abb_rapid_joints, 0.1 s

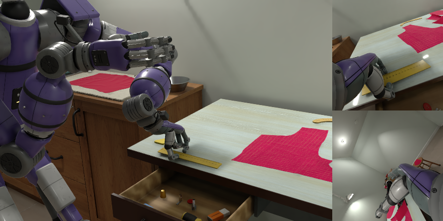R joints 47 -13 -22 133 2 -60 91, 516 55 407, 45 89 13, 90 -44 -4, 96, tips 15 -12 123, 21 106 124, 4 106 125, -13 107 122. L joints 78 55 -89 122 -151 108 -10, 403 288 3, 30 2 -95, 6 -100 0, 18, tips 17 -22 107, 18 -66 108, 6 -43 68, -10 -42 60. Torso joints 400. Camera 1034 -572 524, -59 74 -33, 79 61 -5
T_ROB_R: MoveAbsJ [46.8,-12.7,-21.6,133.0,2.3,-60.0,90.8], vmax, fine, tool0;
T_ROB_R: g_MoveTo 96.0;
T_ROB_R: Set_thumb [15.0,-12.0,123.1];
T_ROB_R: Set_index [21.1,105.6,124.2];
T_ROB_R: Set_middle [3.9,106.3,125.3];
T_ROB_R: Set_ring [-12.5,106.7,121.6];
T_ROB_L: MoveAbsJ [78.5,55.1,-89.0,121.7,-151.2,108.3,-10.1], vmax, fine, tool0;
T_ROB_L: g_MoveTo 18.1;
T_ROB_L: Set_thumb [17.1,-21.6,107.1];
T_ROB_L: Set_index [17.6,-66.0,108.3];
T_ROB_L: Set_middle [6.2,-43.5,67.9];
T_ROB_L: Set_ring [-10.0,-42.0,60.1];
Set_torso [400.3];

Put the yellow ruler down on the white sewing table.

T_ROB_L: MoveAbsJ [79.4,57.6,-90.9,121.5,-151.7,105.2,-10.8], vmax, fine, tool0;
T_ROB_L: g_MoveTo 14.6;
T_ROB_L: Set_thumb [17.2,-23.5,105.6];
T_ROB_L: Set_index [17.4,-62.3,107.2];
T_ROB_L: Set_middle [6.2,-43.5,68.0];
T_ROB_L: Set_ring [-10.0,-42.0,60.2];
